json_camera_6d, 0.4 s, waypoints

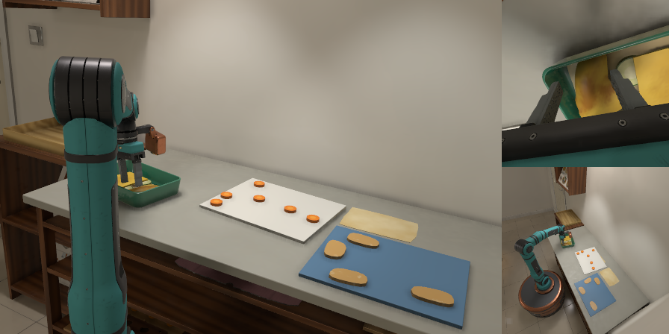R -363 41 1403, 5 97 23, -72 -13 68, 69. Camera 600, 7 -94 -33
{"arm": {"position": [-0.363, 0.041, 1.403], "rotation": [-0.691, 0.206, -0.693, -0.720, -0.125, 0.682], "gripper": 0.069}}

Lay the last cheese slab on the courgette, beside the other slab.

{"arm": {"position": [-0.369, 0.079, 1.417], "rotation": [-0.732, 0.182, -0.656, -0.680, -0.153, 0.717], "gripper": 0.052}}
